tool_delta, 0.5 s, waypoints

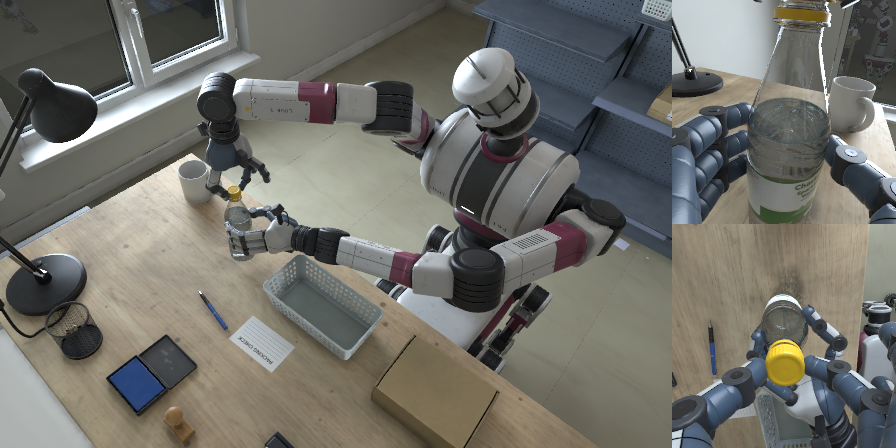R -193 758 788, 0 100 0, 67 0 74, 24, tips 0 -21 144, 23 77 145, 0 21 146, -23 77 145. L -188 865 784, -92 12 36, 37 0 93, 51, tips 0 37 144, 23 -31 146, 0 -32 146, -23 -32 146. Camera 979, 3 74 68, 100 -4 0

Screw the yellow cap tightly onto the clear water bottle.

R500500502500500612485t500526487i500500500m500459477r500500500 L500500500500500500485t500476494i500513497m500514497r500513497
